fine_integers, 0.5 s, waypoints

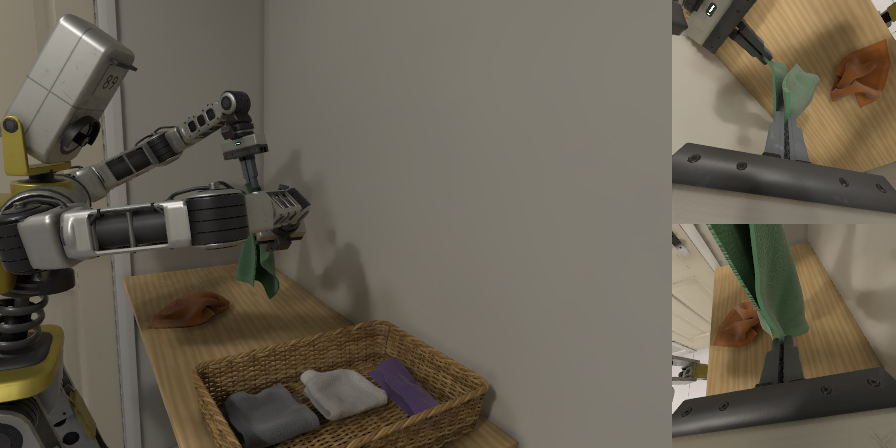R 503 9 242, 1 78 -62, 100 1 4, 3. L 488 115 384, 17 -17 -97, -61 75 -24, 3. Base. Camera 181 -1028 532, 43 88 -21, 90 -43 4
50273,857,24177,-16665,-17148,-8445,276,48759,11510,38397,-10153,28405,-3291,269,0,0,0

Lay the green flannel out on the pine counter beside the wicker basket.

51234,-1462,25102,-17387,-18061,-7922,0,49682,10760,38024,-6064,29439,-2535,45,-2,3,2
